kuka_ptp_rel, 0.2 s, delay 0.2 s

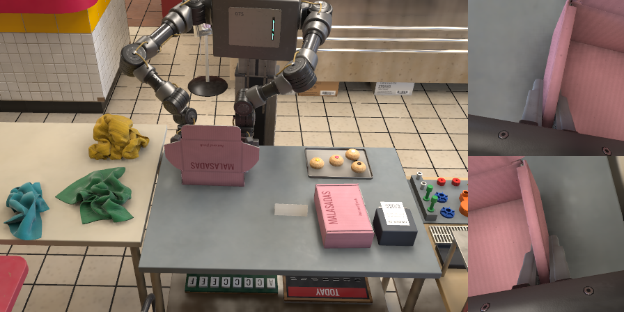R joints 77 34 -113 100 -46 -37 -37, 556 -229 808, 43 3 -90, 8 -100 0, 9. L joints 81 -6 -120 83 -62 -31 5, 534 9 806, 42 4 -90, 8 -100 -1, 9. Torso joints 781. Camera 2071 164 2092, -78 -10 -62, -13 99 0

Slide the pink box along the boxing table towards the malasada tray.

R: PTP_REL {A1 -0.27, A2 -3.61, A3 0.93, A4 -1.81, A5 -2.23, A6 -0.19, A7 2.59}
R: GRIP(0.0)
L: PTP_REL {A1 0.50, A2 3.47, A3 -0.54, A4 2.49, A5 1.58, A6 -0.77, A7 -1.50}
L: GRIP(0.4)
